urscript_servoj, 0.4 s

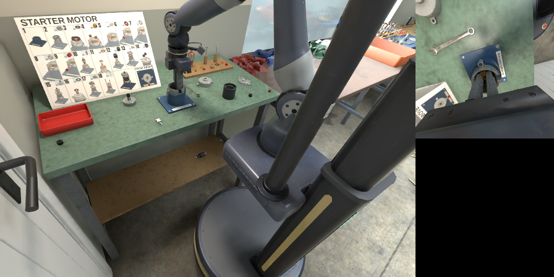R joints -28 33 90 1 57 115, 446 205 928, -1 1 -100, -100 -4 1, 11. Torso joints 482. Base. Camera -227 519 1353, 59 -43 -69, -51 -85 9
servoj([-0.4803, 0.5692, 1.5782, 0.0143, 0.9949, 2.0020])
rq_move(230)
set_torso([0.482])
set_base([0.000, 0.000, 0.0000])

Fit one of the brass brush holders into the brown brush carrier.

servoj([-0.4821, 0.5683, 1.5777, 0.0136, 0.9971, 2.0043])
rq_move(195)
